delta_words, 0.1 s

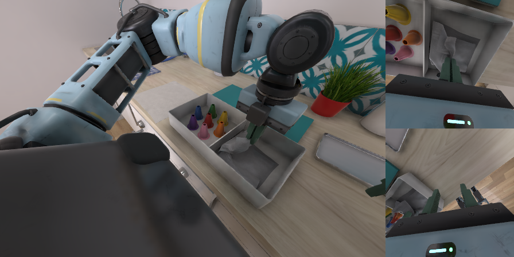R 285 201 38, 0 100 -1, 19 -1 -98, 50. L 153 254 214, 0 100 -1, 63 -1 -77, 2. Base. Head 49 46. Camera 1245, 0 72 70, 100 0 0

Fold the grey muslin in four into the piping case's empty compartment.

R right 0 L right 15 down 25 near 20 tipaway 3 tipleft 2 close 2 B500500500
